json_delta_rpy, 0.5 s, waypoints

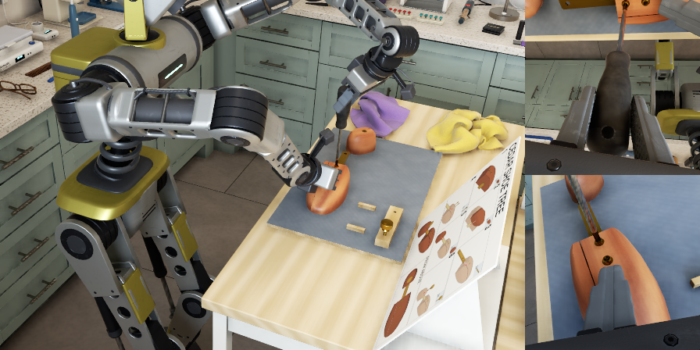R 417 156 69, 19 83 -52, 97 -23 0, 0. L 422 214 223, -49 19 -85, -35 -94 0, 33. Base. Camera 684 -1082 876, -27 79 -55, 94 35 4

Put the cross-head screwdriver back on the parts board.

{"right": {"position": {"x": 0.7, "y": -2.2, "z": 12.4}, "rotation": {"roll": -1.1, "pitch": 0.2, "yaw": 0.0}}, "left": {"position": {"x": 20.9, "y": 7.4, "z": -3.1}, "rotation": {"roll": -4.9, "pitch": -11.8, "yaw": -9.7}, "grip": 0.19}}
